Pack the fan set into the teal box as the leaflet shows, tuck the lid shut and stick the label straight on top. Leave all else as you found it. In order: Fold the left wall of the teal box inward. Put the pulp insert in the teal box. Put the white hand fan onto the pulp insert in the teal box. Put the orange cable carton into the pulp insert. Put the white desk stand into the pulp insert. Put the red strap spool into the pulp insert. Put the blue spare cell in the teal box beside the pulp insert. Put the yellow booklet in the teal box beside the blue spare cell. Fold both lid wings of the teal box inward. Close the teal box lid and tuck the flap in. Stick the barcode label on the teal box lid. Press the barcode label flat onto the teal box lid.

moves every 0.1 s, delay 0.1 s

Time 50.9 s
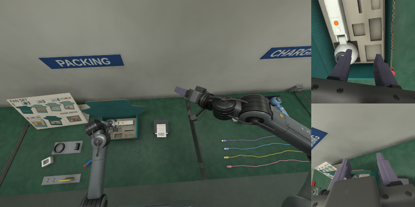C564 R532613325446550568578561517054e638588246 L416691287494599515470513405046e433652196

L468498453504524518500
L467498454503523519500
L467498455501523519500
L465498457499523519500
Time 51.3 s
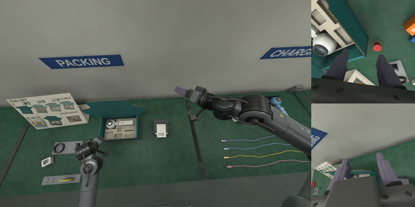C564 R532613325446550568578561517054e638588246 L401690266474593527435504424064e433644167

L465498460498522520500e502469453
L464498464495522520500e478466458
L461497468491522519500e469468467
L463498475488521516500e466474478
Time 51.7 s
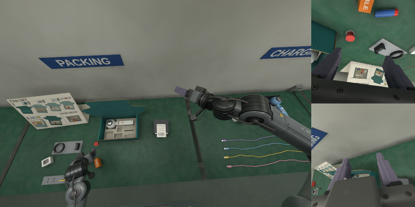C564 R532613325446550568578561517054e638588246 L385689249458585533416477452085e434631146

L464498482485520514500e463479488
L466497490482519512500e462487500
L471497497479519510500e464495509
L481498501477518507500
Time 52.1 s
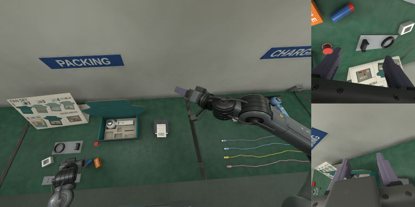C564 R532613325446550568578561517054e638588246 L370688242451583527413452488085e418622141

L489499502476518505500
L500501499477518505500
L510502494478519505500
L518504487478520504500
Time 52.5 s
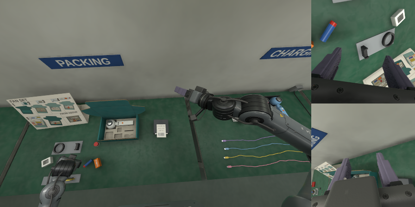C564 R532613325446550568578561517054e637588246 L367688242448585511421448531085e406622147

L527507483479521504500
L534511480480522503500
L534514478480521502500
L534519482482518499500
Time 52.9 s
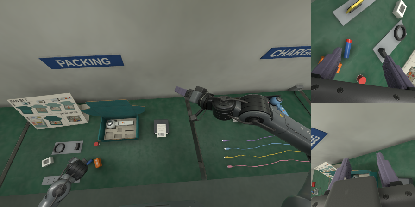C564 R532613325446550568578561517054e638588246 L379691234445584502441460570085e385610154

L530521489485514496500
L520518496489508494500
L511514501493503494500
L505508502497501497500
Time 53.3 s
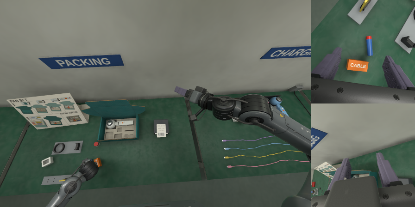C564 R532613325446550568578561516054e637588246 L390699230449586494454479586085e385614157

hold
L499499500500500500500
hold
hold
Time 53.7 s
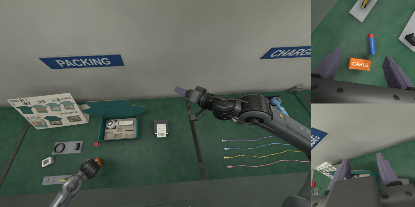C564 R532613325446550568578561517054e638588246 L391701230451587493454481587085e390618156

L500503503499500498500
L502508506498500496500
L505515509495500494500
L505520512493500492500
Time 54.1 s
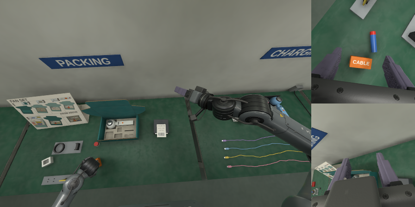C564 R532613325446550568578561516054e637588246 L391703232454588490454486587085e396622155

L506522511494500491500
L504522507495500493500
L500520503497500496500
L498517501
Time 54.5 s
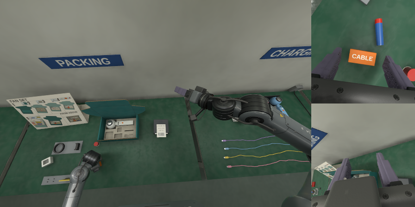C564 R532613325446550568578561516054e637588246 L393713236465592482452499588085e413636160

L498513499
L498509499
L499505500
hold
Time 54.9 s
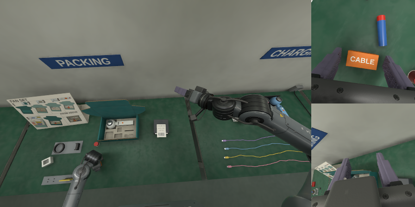C564 R532613325446550568578561517054e638588246 L392718235465592482453500588085e411636162

L500500500
L500500500500500500497
hold
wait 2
L500499500500500500497
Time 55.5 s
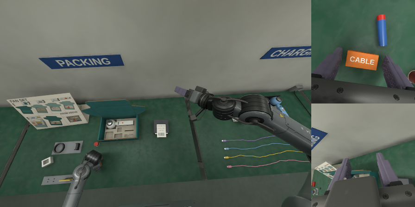C564 R532613325446550568578561516054e638588246 L392719236466592482453500588082e411636162

hold
L500500499500500500497
hold
L500500500500500500497
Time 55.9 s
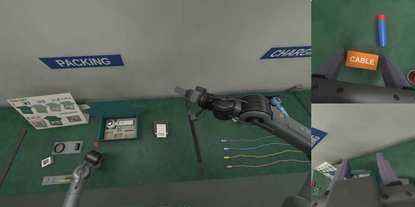C564 R532613325446550568578561516054e638588246 L392718235465592482453500588076e411636162

hold
L500500500500500500497
hold
L500500500500500500497
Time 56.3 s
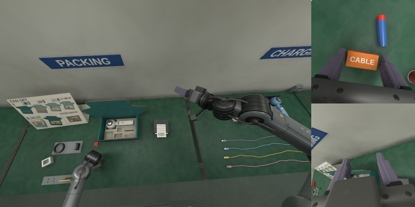C564 R532613325446550568578561517054e638588246 L392718235465592482453500588070e411636162

hold
L500500500500500500497
hold
L500500500500500500497
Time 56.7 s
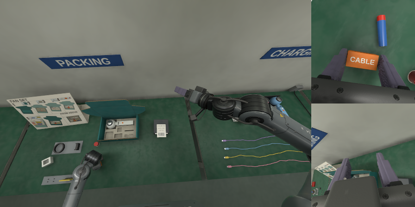C564 R532613325446550568578561517054e638588246 L392718235465592482453500588064e411636162

hold
L500500500500500500497
hold
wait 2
L500495501500500500497
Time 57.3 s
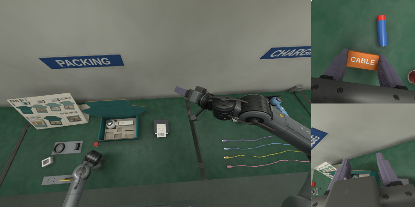C564 R532613325446550568578561517054e638588246 L392718235465592482453500588059e411636162

L500488501
L500478501
L499469502501503500500
L496461510503512501500
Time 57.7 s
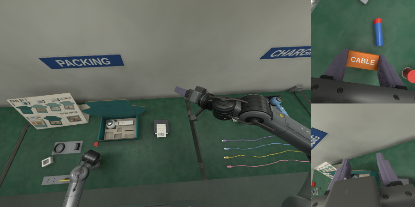C564 R532613325446550568578561517054e638588246 L392711236465592482453499588059e415637160

L492458519505521502500
L491464525506526504500
L492472528507528505500
L492476532507529506500
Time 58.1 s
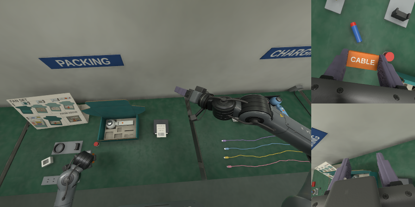C564 R532613325446550568578561517054e637588246 L389694245459591502485490598059e414634156

L495479535506529507500
L500480540505530507500e421452530
L505482543504530506500e433454541
L514485546503529505500e456472542
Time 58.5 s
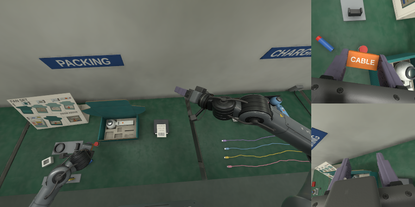C564 R532613325446550568578561517054e638588246 L388685261457585530531483593059e383617163

L522487547501530504500e481494536
L530492542497530502500e500517530
L535497535494529502500e511529530
L537503528492529502500e515531531
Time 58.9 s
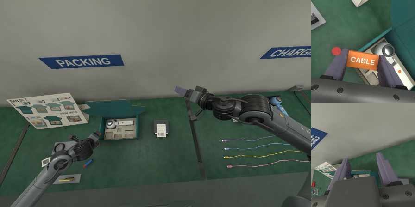C564 R532613325446550568578561516054e638588246 L399680281470584545570487570059e372613180

L539507521491529502500e514527533
L538511515491529502500e511520530
L537515511492529502500e510514527
L533520504493525501500e506509518
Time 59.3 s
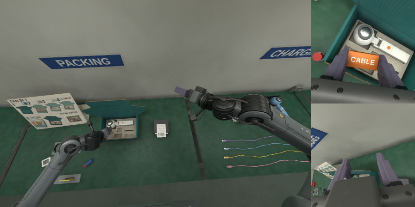C564 R532613325446550568578561516054e637588246 L416684289487589544594497533059e378625194

L526523499495520501500e504505509
L515520496497512500500
L506515496499505500500
L501508497500502500500
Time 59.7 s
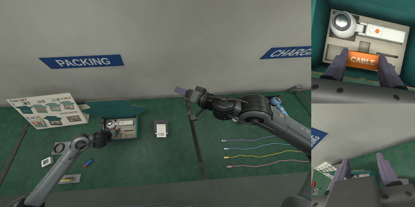C564 R532613325446550568578561516054e637588246 L426693289497592539600500508059e381627199

hold
hold
hold
hold
L500502499498500500500
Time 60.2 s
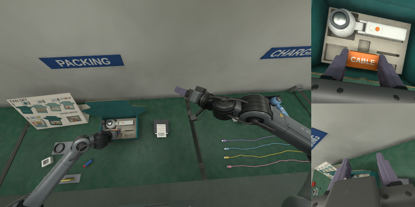C564 R532613325446550568578561517054e638588246 L426694288497592539600500507059e380627198

L500505498496500500500
L500510497493500499500
L500515495489500499500
L500518494489500499500
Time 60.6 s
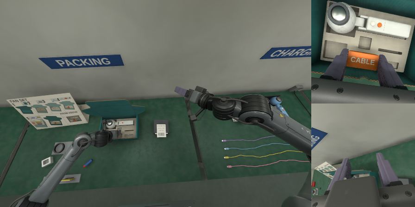C564 R532613325446550568578561516054e638588246 L426698287498595532600500507059e382629201

L500519495491500500500
L499519496494500500500
L499516499
L500512499
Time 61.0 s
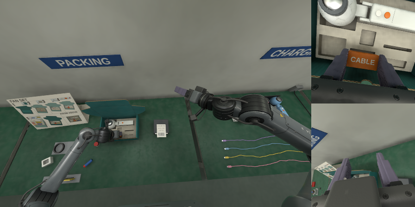C564 R532613325446550568578561516054e637588246 L426706286499598521600500507059e387633207

L500508500
L500504502
L500503502502500500500
L500503500507500501500
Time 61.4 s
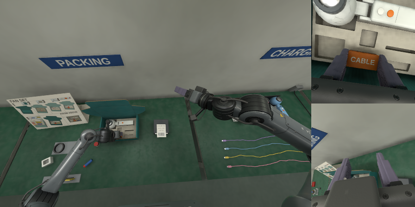C564 R532613325446550568578561517054e637588246 L426709286499598521600500507059e387633206

L500503497511500501500e486488474
L500503496512500501500
L500504497511500500500
L500506499507500500500
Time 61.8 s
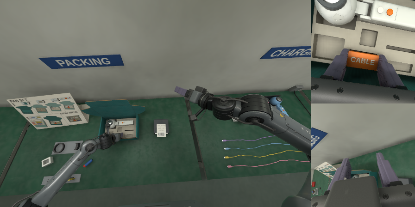C564 R532613325446550568578561517054e638588246 L426711285498594535600500507059e382629198

L499507499
L500505500
hold
hold
L500501500500500500506
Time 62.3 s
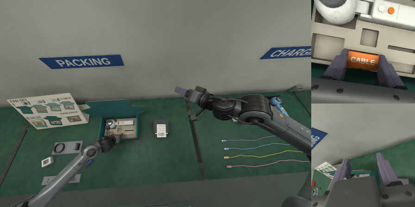C564 R532613325446550568578561517054e638588246 L426713285498592539600500507059e380627196

hold
hold
hold
L501497500
L501492500
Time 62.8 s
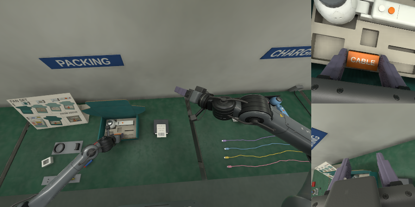C564 R532613325446550568578561516054e638588246 L426713285498592539600500506065e380627196

L500484500
L499475500
L495468498500498500500e495494496
L487464496501494501500
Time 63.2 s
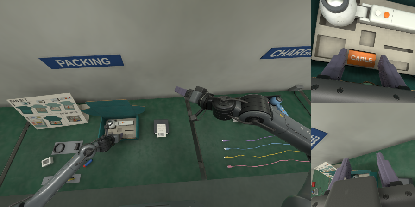C564 R532613325446550568578561517054e638588246 L426706285498592539600500507065e379625196

L472470490502486502500
L455480485505478503500
L445490481507474503507e478463475
L442496480509472504500
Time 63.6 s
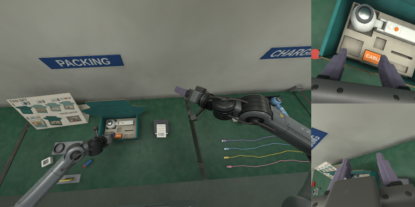C564 R532613325446550568578561517054e638588246 L414693280487590542596502527065e372617190

L442498481511472504500
L441500481512472504500
L439501481513473504500e490474496
L440501481514473504500
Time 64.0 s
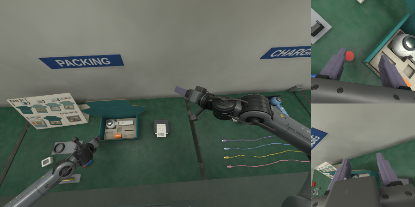C564 R532613325446550568578561517054e638588246 L388692272464582544576498565072e364600184

L439500482513473504500
L439499484512473504500
L439498485510473503500e508508483
L441498485506474501500e517519472
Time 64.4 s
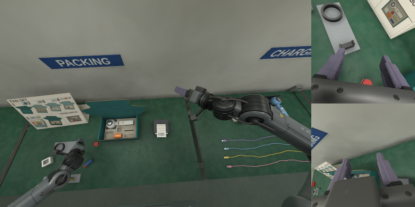C564 R532613325446550568578561517054e638588246 L361692264442571540544486589072e363595181

L442498482503475499500e526529467
L443498479502476497500
L444499477502477496500
L445500476502478496500
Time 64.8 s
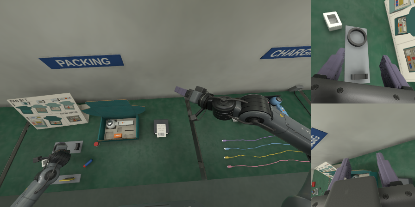C564 R532613325446550568578561517054e638588246 L335691256431570520507480598072e374607167

L446503476502479496500
L448507475502480495500
L453512477500482493500
L462517481498485491500
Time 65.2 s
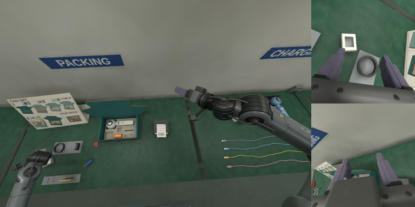C564 R532613325446550568578561516054e638588246 L311693245434575499474477594072e384621169

L475517488498490490500
L487514493498494492500
L495509497499498495500
L499504499
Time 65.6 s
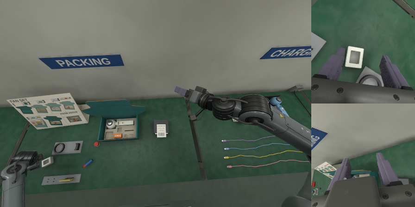C564 R532613325446550568578561516054e638588246 L299701239446583487455485588072e384628182

hold
hold
hold
hold
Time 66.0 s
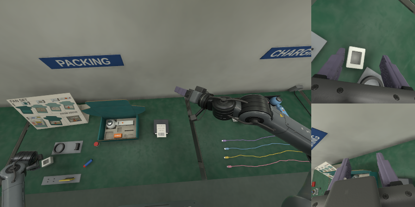C564 R532613325446550568578561517054e638588246 L299702238448584487455486588072e384628183

L499506499498499496500
L499514499497499492500
L499522499497500489500
L500528497497500487500
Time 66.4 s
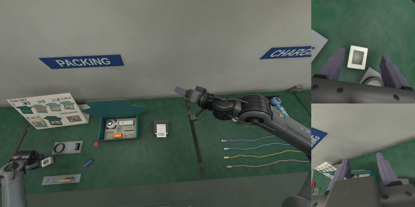C564 R532613325446550568578561517054e638588246 L298706238455588484454492588072e383628187

L500526498498500490500
L499522499499500495500
L498517498
L497512498
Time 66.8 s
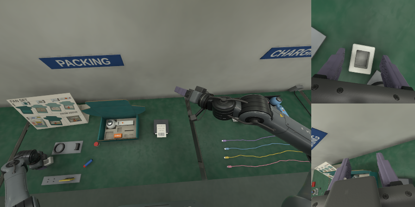C564 R532613325446550568578561516054e638588246 L298717237466592481453501588072e380627199

L498506499
hold
hold
L501500500500500500495
hold
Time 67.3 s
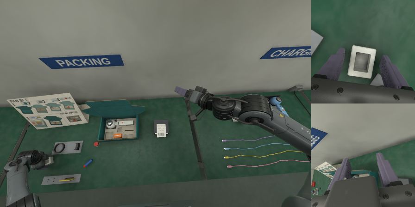C564 R532613325446550568578561517054e638588246 L297719237466592482453500588072e379626202

hold
hold
hold
L500501500500500500495
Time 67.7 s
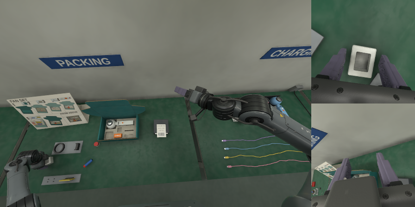C564 R532613325446550568578561517054e638588246 L298719237466592482453500588067e380626202

hold
L500500500500500500495
hold
L500499500500500500495
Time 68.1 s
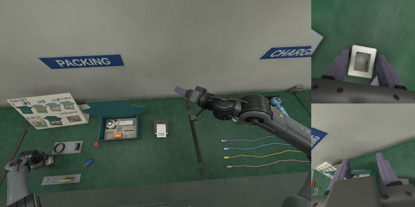C564 R532613325446550568578561517054e638588246 L298720237466592482453500588057e380626202

L500500500
L500500500500500500495
L500500500
L499500500500500500495
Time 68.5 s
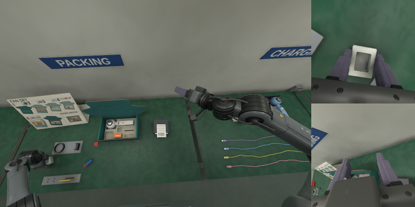C564 R532613325446550568578561516054e638588246 L298719237466592482453500588048e380626202

hold
L500500500
hold
hold
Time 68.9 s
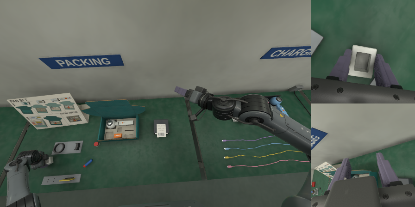C564 R532613325446550568578561516054e638588246 L297720237466592482453500588048e379626202

hold
L500494500
L500487500e503503493
L501478501e504504488
L505470504502500501500e504504482
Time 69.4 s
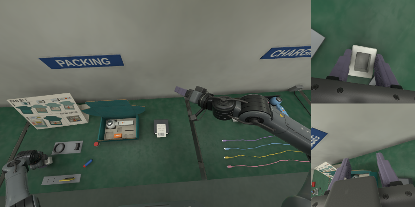C564 R532613325446550568578561517054e638588246 L297717237466592482453500588048e380627200

L516465512508501504500e511507469
L530465521514502506500
L542472526518503508500
L547478529521503508500
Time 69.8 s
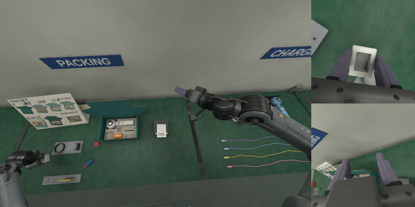C564 R532613325446550568578561517054e638588246 L305702242460591493455487588048e386631187

L549482531523504508500
L549483533523504508500
L551484534524505506500e531501466
L552485534523506504500e531502473
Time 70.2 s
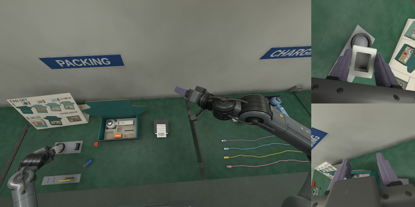C564 R532613325446550568578561516054e638588246 L326693255449583524463454581048e401635169

L552487532518506502500e526503482
L552489530512507501500e520504491
L553493529503507499500
L555497526494507499500
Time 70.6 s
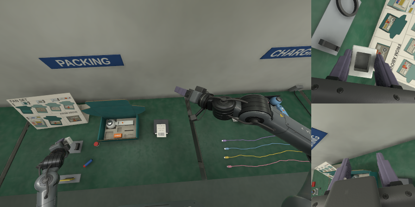C564 R532613325446550568578561516054e638588246 L349687269450571550472433568048e412636160

L554499524487507499500
L554501522483506499500
L555502522480506500500
L555504520478506500500
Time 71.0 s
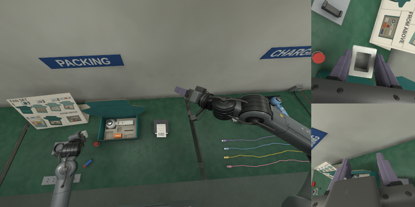C564 R532613325446550568578561516054e637588246 L373686280456579542478445581048e408638167

L554506517476507499500
L553509516475507498500
L548513513476506498500
L538515509480505498500
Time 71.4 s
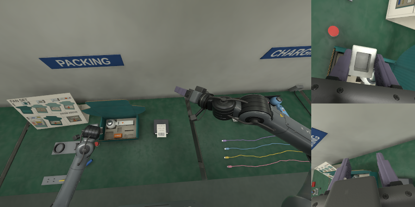C564 R532613325446550568578561516054e637588246 L397689288459590515487478597048e402642190

L522514502487503498500
L509512498493502499500
L502508497497501500500
hold
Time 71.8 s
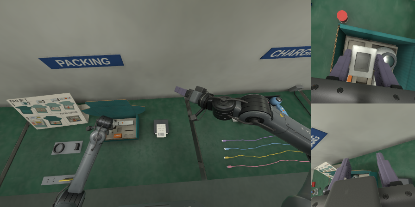C564 R532613325446550568578561516054e637588246 L408695289461592497493500600048e409646203

hold
hold
hold
L498503498500500498500
L496508496500500496500
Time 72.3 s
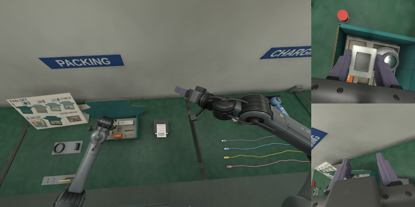C564 R532613325446550568578561517054e638588246 L408695289461592497493500600048e409646203

L494515492501501493500
L492520490501501492500
L494522491501500494500
L497520496501500497500
